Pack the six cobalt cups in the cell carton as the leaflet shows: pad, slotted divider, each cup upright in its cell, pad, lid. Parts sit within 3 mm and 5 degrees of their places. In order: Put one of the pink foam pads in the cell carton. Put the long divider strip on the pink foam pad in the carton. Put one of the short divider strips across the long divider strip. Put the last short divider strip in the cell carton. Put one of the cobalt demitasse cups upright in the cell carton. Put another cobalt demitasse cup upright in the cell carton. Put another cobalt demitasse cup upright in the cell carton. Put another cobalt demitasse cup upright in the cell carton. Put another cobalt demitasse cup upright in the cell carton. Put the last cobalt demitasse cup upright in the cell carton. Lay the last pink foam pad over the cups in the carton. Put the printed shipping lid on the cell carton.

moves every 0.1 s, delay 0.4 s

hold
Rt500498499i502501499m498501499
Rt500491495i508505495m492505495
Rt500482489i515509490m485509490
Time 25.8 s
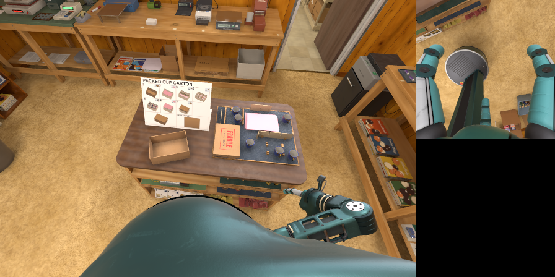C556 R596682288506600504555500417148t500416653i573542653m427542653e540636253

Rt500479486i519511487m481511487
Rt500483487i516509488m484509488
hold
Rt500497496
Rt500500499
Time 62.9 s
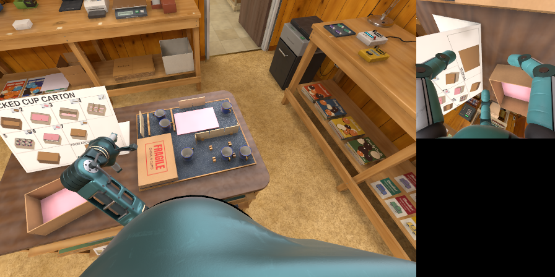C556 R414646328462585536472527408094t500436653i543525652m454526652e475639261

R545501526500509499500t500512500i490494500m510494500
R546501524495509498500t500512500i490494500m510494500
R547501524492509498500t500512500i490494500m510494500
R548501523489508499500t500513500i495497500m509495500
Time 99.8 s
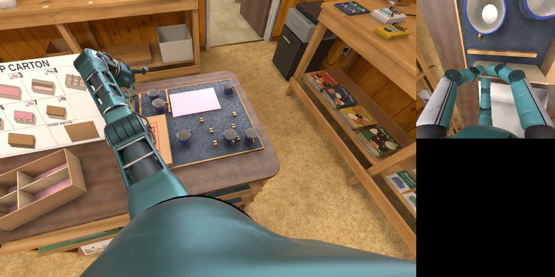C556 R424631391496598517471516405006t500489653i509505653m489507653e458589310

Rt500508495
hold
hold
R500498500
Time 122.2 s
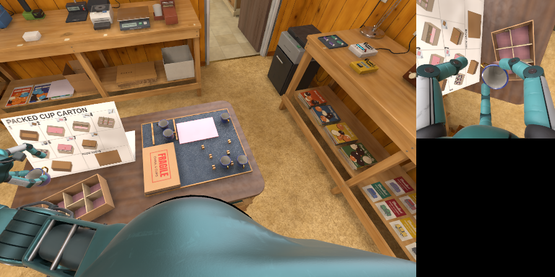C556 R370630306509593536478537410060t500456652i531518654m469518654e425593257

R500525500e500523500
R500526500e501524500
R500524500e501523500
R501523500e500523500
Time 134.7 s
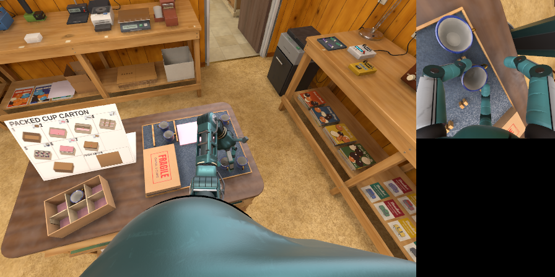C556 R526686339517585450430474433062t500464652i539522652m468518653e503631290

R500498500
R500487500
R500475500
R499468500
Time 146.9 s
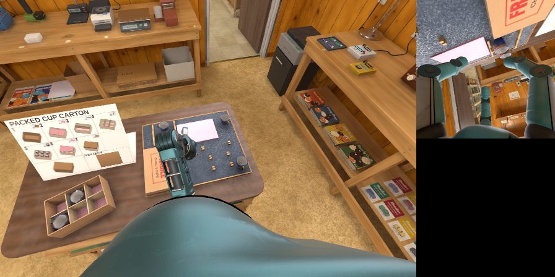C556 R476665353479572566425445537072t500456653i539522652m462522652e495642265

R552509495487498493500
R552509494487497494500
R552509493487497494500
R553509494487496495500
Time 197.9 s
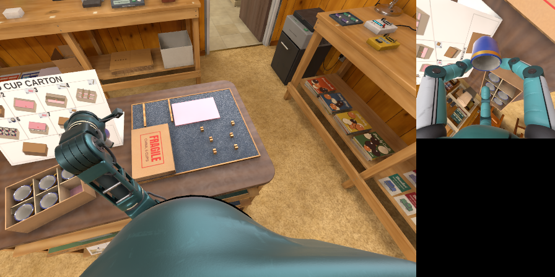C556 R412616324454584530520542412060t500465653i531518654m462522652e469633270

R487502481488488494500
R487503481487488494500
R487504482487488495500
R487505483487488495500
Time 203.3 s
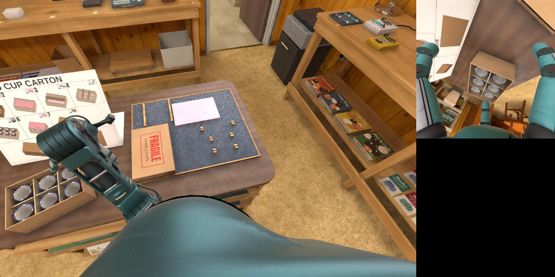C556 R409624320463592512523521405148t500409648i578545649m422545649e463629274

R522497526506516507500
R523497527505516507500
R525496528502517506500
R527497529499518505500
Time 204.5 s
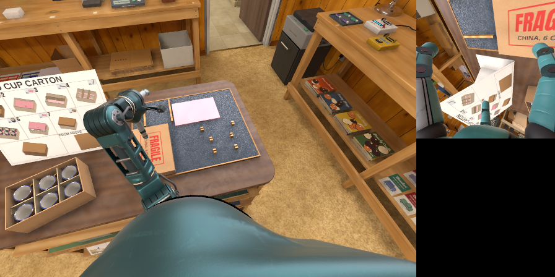C556 R440619356471583548449529419148t500409649i578545649m422545649e472629283

R525499522490515497500
R526500522490516496500
R526500521490516496500
R526501521491515496500
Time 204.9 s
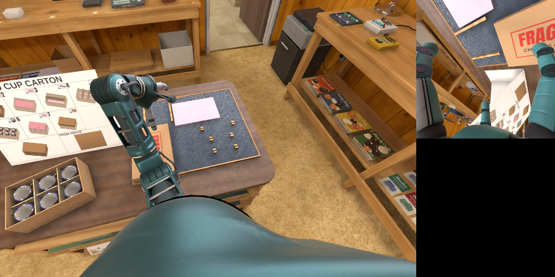C556 R450619365481590540434519427148t500409649i578545649m422545649e471620295

R526501521492515495500
R526502520492515495500
R527502520492516495500
R526503519492515495500
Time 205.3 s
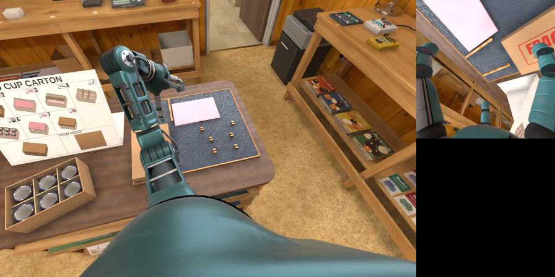C556 R463619376496596526418511445148t500409649i578545649m422545649e472609306

R522503516494512495500
R516502511496509497500
R509501505498505498500
hold
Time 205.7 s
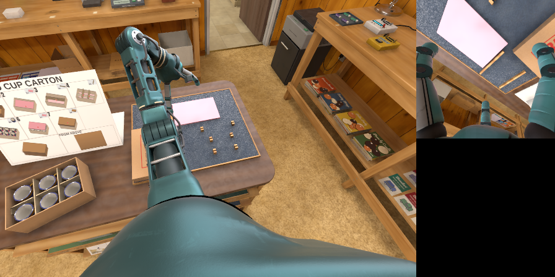C556 R475620384507599513408511464148t500409649i578545649m422545649e475595316

R499500500500500500500
R499500500
hold
hold
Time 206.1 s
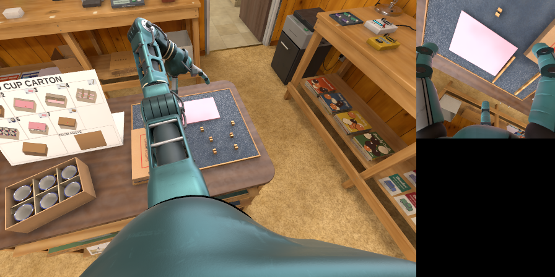C556 R482621389513599504404514476148t500409649i578545649m422545649e477582322

R500504500e500504500
R500512500e500511500
R500519500e500518500
R500525500e500522500
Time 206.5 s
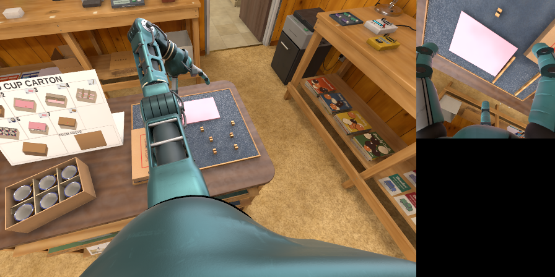C556 R482621389513599504404514476148t500409649i578545649m422545649e477582322

R500523500e500521500
R500519500e500519500
R500517500e500518500
R500518500e500518500
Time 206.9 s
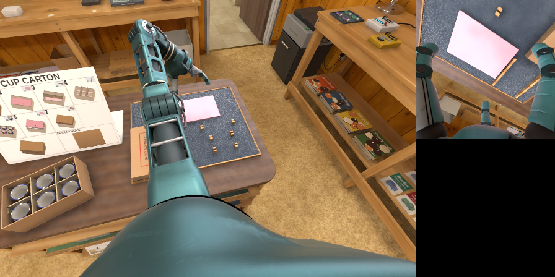C556 R482621389513599504404514476148t500409649i578545649m422545649e477582322

R500518500e500518500
R500518500e500518500
R500517500e500518500
R500515500e500517501
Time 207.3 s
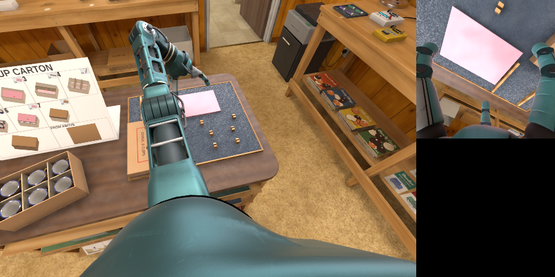C556 R482622389513599504404514476148t500409649i578545649m422545649e477582321

R500509500e500512501
R500502500
hold
hold
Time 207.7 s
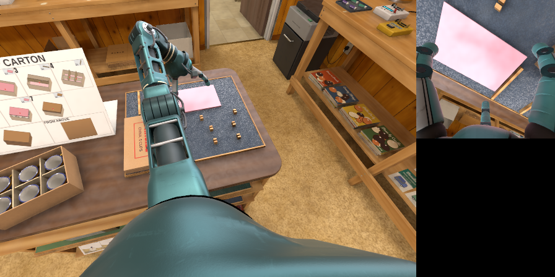C556 R482622389513599504404514476148t500409649i578545649m422545649e477582321

hold
hold
B502500500
B507500500
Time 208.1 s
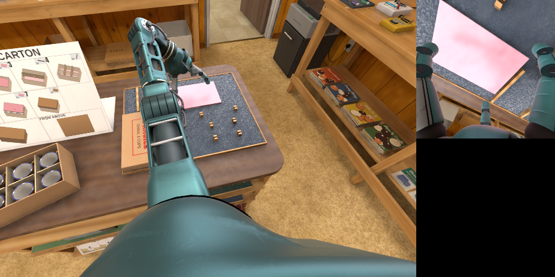C556 R482621389513599504404514476148t500409649i578545649m422545649e477581322

B509500500
hold
hold
hold
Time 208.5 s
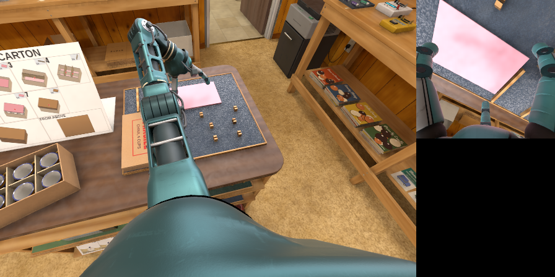C556 R482621389513599504404514476148t500409649i578545649m422545649e477582322

hold
hold
hold
hold
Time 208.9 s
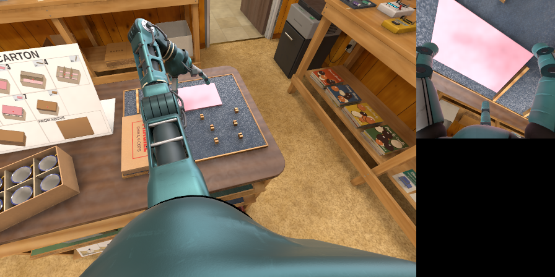C556 R482621389513599504404514476148t500409649i578545649m422545649e477582322

hold
R501508500
R501517500
R501520500
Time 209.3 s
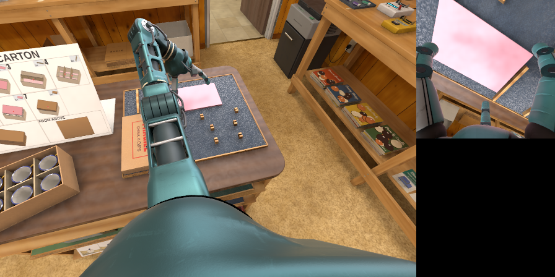C556 R482621389513599504404514476148t500409649i578545649m422545649e477582321

R501518500
R501515500
R500512499
R500507500
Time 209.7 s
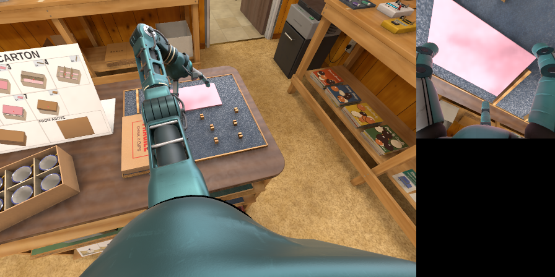C556 R482624389513599504404514476148t500409649i578545649m422545649e477583321

hold
hold
hold
hold
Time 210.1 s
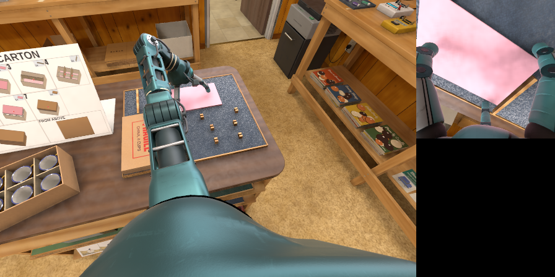C556 R483631389513599504404514476148t500409649i578545649m422545649e478586320

R500499500
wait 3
Ri493496503m508495503
hold
Ri493496503m508495503
Ri493496503m509495503
Ri491495503m511494504
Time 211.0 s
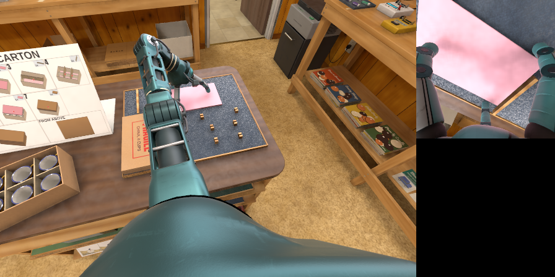C556 R483631389513599504404514476148t500409649i578545649m422545649e478586321

hold
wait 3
R500498500
R500493500e500490501
R500485500e500481501
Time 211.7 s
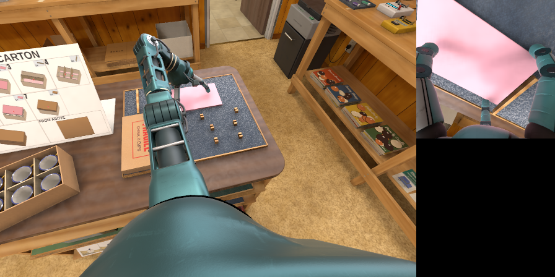C556 R483631389513599504404514476148t500409649i575543650m427542651e478586321

R500477499e500475500
R500474499499500500500e500475501
R500474500e500477501
R500478500e500481500
R500481500e500482500
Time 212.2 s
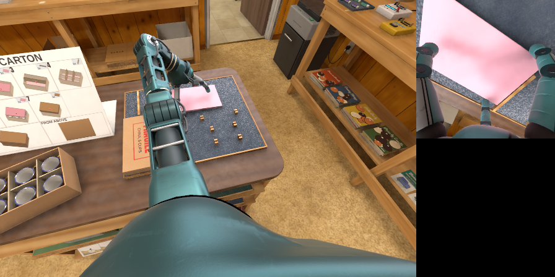C556 R483632389513599504404514476148t500409649i575543650m427542651e478586320

R500483500e500482500
R500483500e500483500
R500484500e500484499
R500486500e500484499
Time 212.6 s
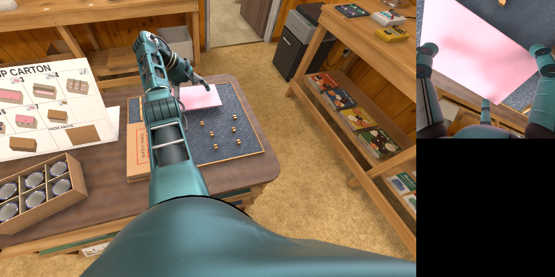C556 R483629389513599503404514476148t500409649i575543650m427542651e478585321

R500491500e500487499
Re501494499
hold
hold
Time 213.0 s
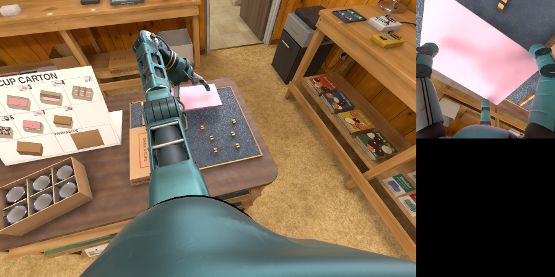C556 R483629389513599503404514476148t500409649i575543650m427542651e478584321

hold
R499497500501500500500
R494486503505502502500
R487473506509504504500
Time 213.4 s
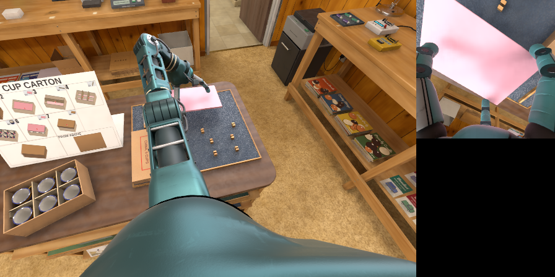C556 R483631389513599503404514476148t500409649i575543650m427542651e478585321

R482463508512506505500
R480458509513506505500
R479457509513506506500
R479457509514506507500
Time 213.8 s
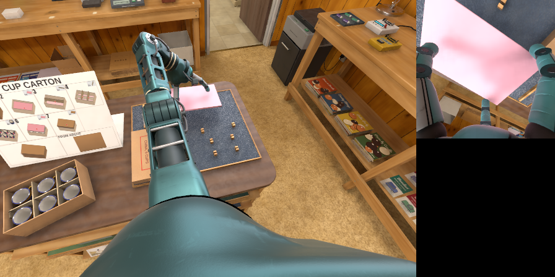C556 R482629390512599506403513478148t500409649i575543650m427542651e477586320

R478458510514506507500
R478460509513506508500
R478461508513505509500
R478463507513505510500
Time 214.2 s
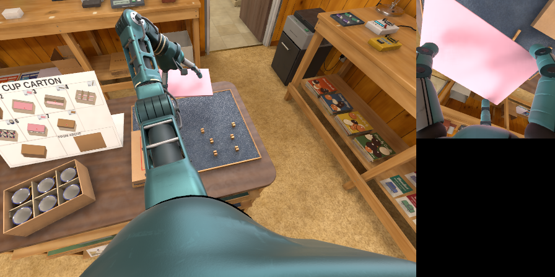C556 R473612394506597524401509489148t500409649i575543650m427542651e474581321

R479466507513504511500
R478467507512504511500
R478468506512504511500
R478469505512504512500
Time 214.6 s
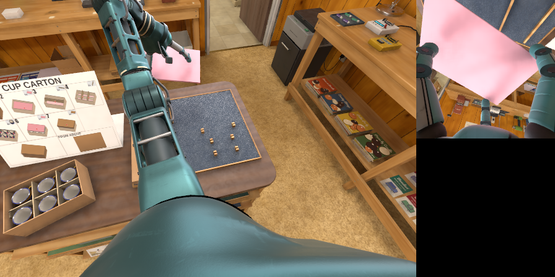C556 R463594399497590543400498498148t500409649i575543650m427542651e470574321

R479472503511504513500
R479473502509503514500
R479474501508503515500
R479476500507503515500
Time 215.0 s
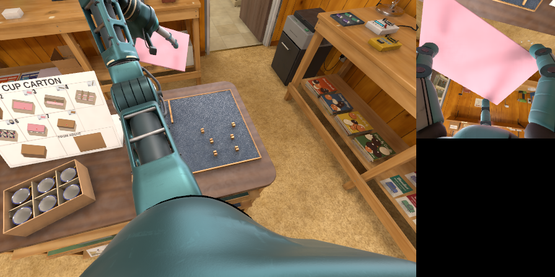C556 R453579402487579560402481503148t500409649i575543650m427542651e466569320

R480478499507503515500
R480480498506503516500
R480482497505503516500
R480482497505502516500
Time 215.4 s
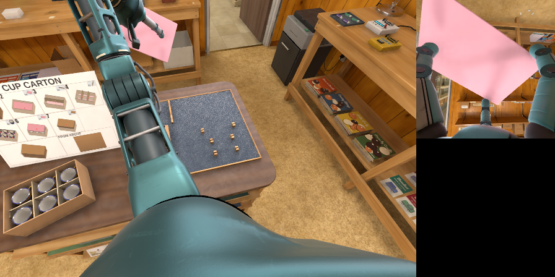C556 R444566403475566571408461504148t500409649i575543650m427542651e464566319

R480482496504502517500
R481484495503502517500
R481485494501502517500
R481487493500502517500
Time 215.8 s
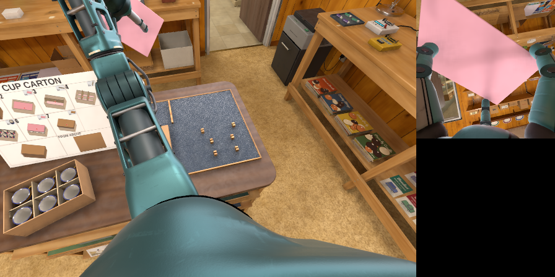C556 R434557403465552578420440504148t500409649i575543650m427542651e462564318

R481486492499502517500
R481487492499502517500
R482487491498502517500
R482489490497501517500
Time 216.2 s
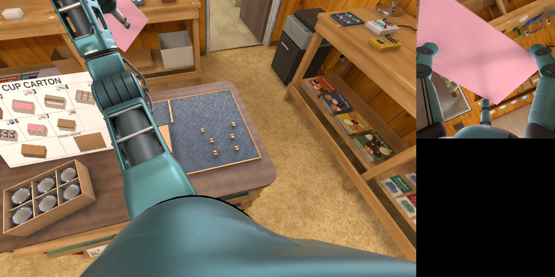C556 R426549401457538582438422504148t500409649i575543650m427542651e460564317

R483490490496501517500
R483491490495501517500
R484492488494500516500
R485493487494500516500
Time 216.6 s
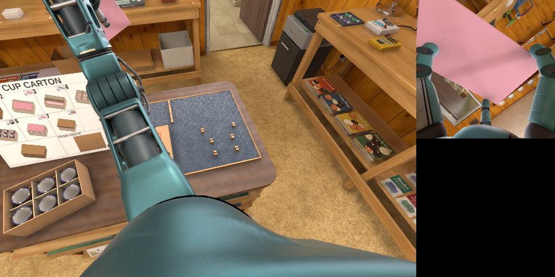C556 R417543397451528583460409507148t500409649i575543650m427542651e459564316

R485495487493500516500
R485497487492500515500
R486498485491500514500
R487499485490500513500
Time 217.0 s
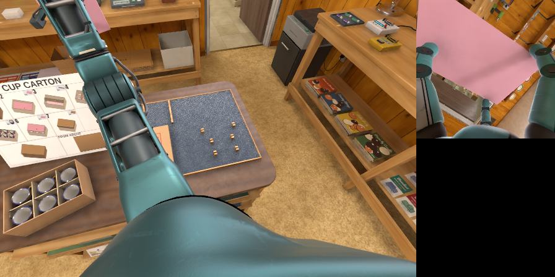C556 R410540393447521582482403514148t500409649i575543650m427542651e458564316

R492499491494500508500
R497500497
hold
hold
